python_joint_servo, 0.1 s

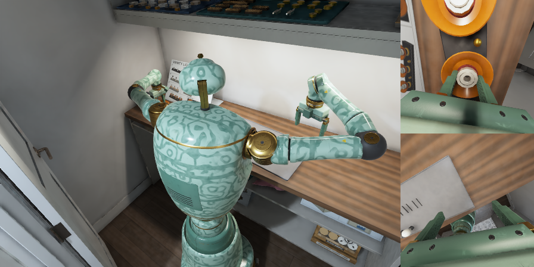R joints 127 74 -97 124 -118 130 -153, 370 -336 1087, -2 0 -100, -39 -92 1, 110. L joints 95 72 -96 55 125 -98 -90, 461 642 912, -1 -1 -100, -98 22 0, 45. Torso joints 296. Base. Camera -541 -443 1772, 62 48 -63, 54 -84 -10
right.servo_j([2.219, 1.299, -1.693, 2.161, -2.064, 2.262, -2.664])
right.gripper.move(0.110)
left.servo_j([1.650, 1.256, -1.673, 0.954, 2.178, -1.707, -1.577])
left.gripper.move(0.045)
torso.move(0.296)
base.move(0.000, 0.000, 0.000)

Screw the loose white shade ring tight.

right.servo_j([2.221, 1.296, -1.692, 2.161, -2.063, 2.264, -2.663])
left.servo_j([1.669, 1.258, -1.699, 0.943, 2.197, -1.692, -2.062])
left.gripper.move(0.037)
